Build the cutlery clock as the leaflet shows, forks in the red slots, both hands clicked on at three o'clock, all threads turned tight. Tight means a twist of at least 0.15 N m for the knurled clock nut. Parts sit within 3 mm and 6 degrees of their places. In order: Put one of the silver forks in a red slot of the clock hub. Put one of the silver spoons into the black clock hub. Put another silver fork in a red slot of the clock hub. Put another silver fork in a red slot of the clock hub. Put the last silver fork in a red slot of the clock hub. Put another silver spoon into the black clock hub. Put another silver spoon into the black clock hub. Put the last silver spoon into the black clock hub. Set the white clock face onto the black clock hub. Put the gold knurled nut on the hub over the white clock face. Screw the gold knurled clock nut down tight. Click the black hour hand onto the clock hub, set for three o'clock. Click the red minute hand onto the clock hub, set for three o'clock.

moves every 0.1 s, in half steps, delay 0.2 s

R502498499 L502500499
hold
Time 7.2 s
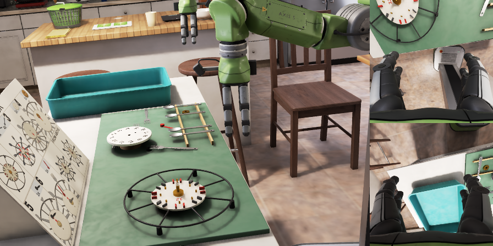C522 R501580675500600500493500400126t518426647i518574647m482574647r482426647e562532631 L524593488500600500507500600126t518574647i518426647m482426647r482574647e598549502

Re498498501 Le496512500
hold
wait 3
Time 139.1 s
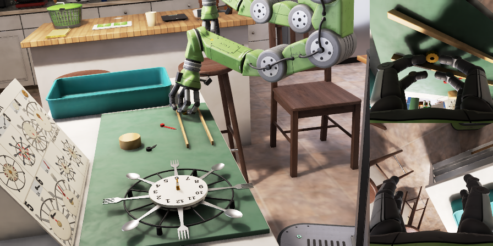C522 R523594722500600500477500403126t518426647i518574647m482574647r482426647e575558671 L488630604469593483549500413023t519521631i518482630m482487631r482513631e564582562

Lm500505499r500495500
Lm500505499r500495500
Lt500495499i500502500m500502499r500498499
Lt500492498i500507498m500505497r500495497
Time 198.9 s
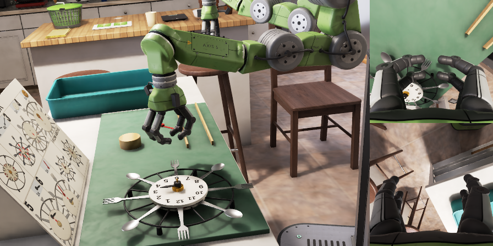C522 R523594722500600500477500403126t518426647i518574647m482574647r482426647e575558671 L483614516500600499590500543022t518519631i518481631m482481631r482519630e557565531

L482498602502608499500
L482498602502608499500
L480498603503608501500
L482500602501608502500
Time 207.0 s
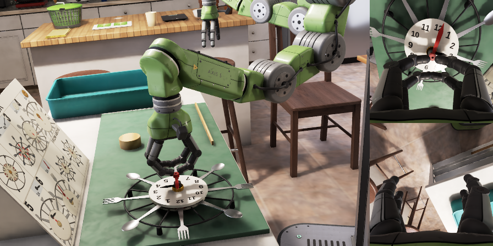C522 R523594722500600500477500403126t518426647i518574647m482574647r482426647e575558671 L487615469500600500406500466007t518513631i518490631m482494629r482506629e548578508

L502498504
hold
hold
hold
L503504501
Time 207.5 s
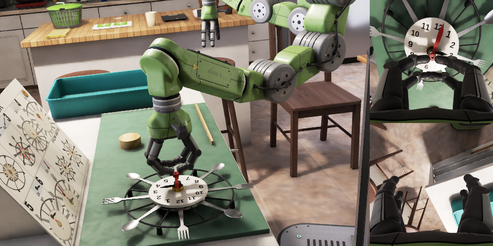C522 R523594722500600500477500403126t518426647i518574647m482574647r482426647e575558671 L487615470500600500406500466007t518513631i518490631m482494629r482506629e548578508

L504508500502498499500
hold
hold
hold
hold
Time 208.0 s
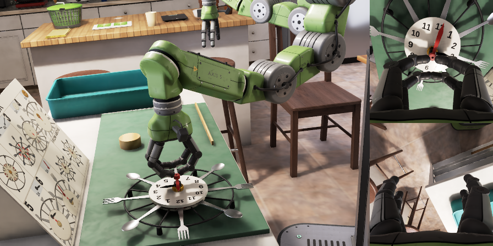C522 R523594722500600500477500403126t518426647i518574647m482574647r482426647e575558671 L487616470500600500406500465007t518513631i518490631m482494629r482506629e549579508

L502500499
Re498502501 L502502499498500501500e501494502
Re498504501 L502502499e504494503
L503502501
L503504501
L502504499
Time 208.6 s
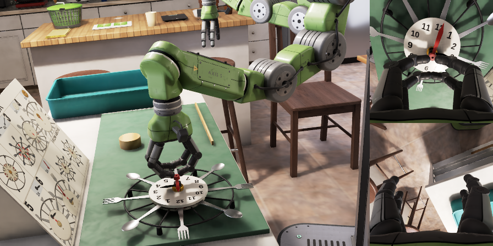C522 R523594722500600500477500403126t518426647i518574647m482574647r482426647e574559671 L487617469500600500406500465007t518513631i518490631m482494629r482506629e549578509

L502506499
L502506499
L503504501
hold
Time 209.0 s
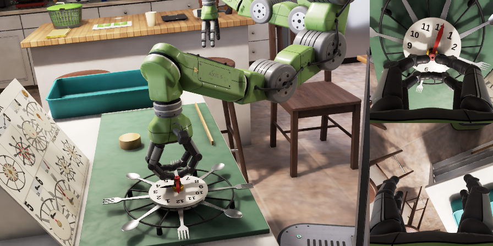C522 R523594722500600500477500403126t518426647i518574647m482574647r482426647e574559671 L487618469500600500406500465007t518513631i518490631m482494629r482506629e549579509

hold
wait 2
L502502499
hold
hold
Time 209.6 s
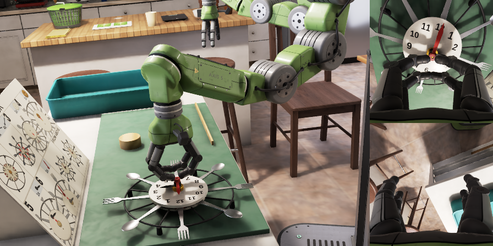C522 R523594722500600500477500403126t518426647i518574647m482574647r482426647e574559671 L487618470500600500406500465007t518513631i518490631m482494629r482506629e549579509

L502506499
L502510499
L503510501
hold
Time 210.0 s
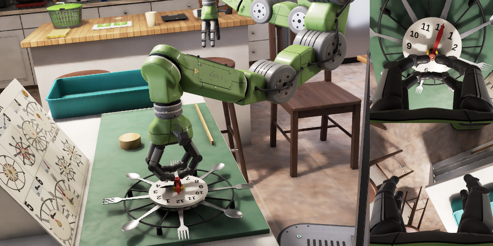C522 R523594722500600500477500403126t518426647i518574647m482574647r482426647e574559671 L487619470500600499406500465007t518513631i518489631m482494629r482506629e549579509

hold
L502504499
L502500499
L502498499
L502496499
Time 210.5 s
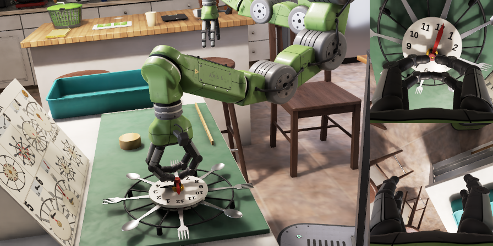C522 R523594722500600500477500403126t518426647i518574647m482574647r482426647e574559671 L487619470500600499406500465007t518513631i518489631m482494629r482506629e549579509

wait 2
Lt500495496i500510495m500506496r500494496
L504496500500498500500t500498499i500503499m500502499r500498499
Lt500501500i500499500m500499500r500501500
L502496499t500501500i500498500
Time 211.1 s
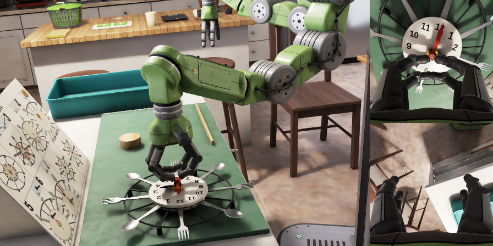C522 R523594722500600500477500403126t518426647i518574647m482574647r482426647e574559671 L487619470500600500406500465007t518513631i518489631m482494629r482506629e549579509

Re498502501 Lt500502500i500497500m500498500r500502500e500490500
Lt500504500i500495500m500494500r500506500
Lt500507499i500493499m500489500r500511500
L503500501t500504500m500490501r500510501
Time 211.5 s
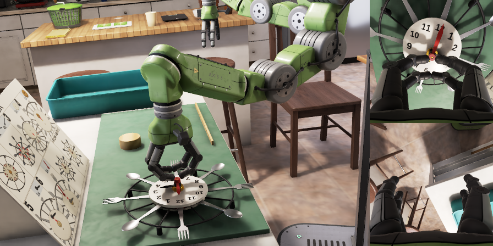C522 R523594722500600500477500403126t518426647i518574647m482574647r482426647e574559671 L487618469500600500407500464011t518515631i518488631m482492630r482508630e550578509

Lt500502500
Lt500497500i500501500m500499501r500501501
L502490499t500503499i500496500m500495500r500505500e501486502
L502480499t500509501i500490500m500490500r500510500
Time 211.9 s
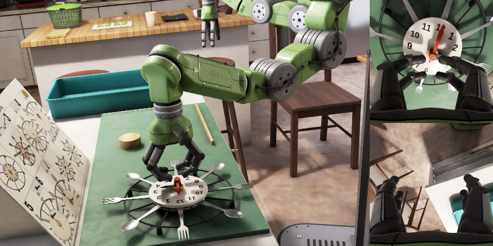C522 R523594722500600500477500403126t518426647i518574647m482574647r482426647e574559671 L487618469500600500407500464022t518520631i518482630m482482630r482518630e550578509

L501456502t500515502i500484502m500485502r500515502
L499434507t500514507i500482510m500482510r500518510
L495410516t500516514i500483515m500483515r500518515
L490400528t500517513i500482513m500482513r500519513
